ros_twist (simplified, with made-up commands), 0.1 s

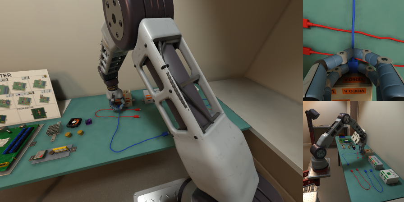R 856 269 38, -1 -1 -100, 3 100 -1, 0, tips 19 -5 143, 18 4 142, -18 14 145, -18 -16 146. Base. Head -13 40. Camera 319 171 514, 75 -18 -64, -23 -97 0

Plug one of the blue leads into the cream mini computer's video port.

twist: {linear: {x: -0.021, y: -0.004, z: -0.002}, angular: {x: 0.00, y: 0.00, z: 0.00}}
gripper: {position: 0.000}
thumb: {thumb_x: 0.000, thumb_y: 0.000, thumb_z: 0.000}
index: {index_x: 0.000, index_y: 0.000, index_z: 0.000}
middle: {middle_x: 0.000, middle_y: 0.000, middle_z: 0.000}
ring: {ring_x: 0.000, ring_y: 0.000, ring_z: 0.000}
cmd_vel: {linear: {x: 0.000, y: 0.000}, angular: {z: 0.00}}
head: {pan: 0.00, tilt: 0.00}
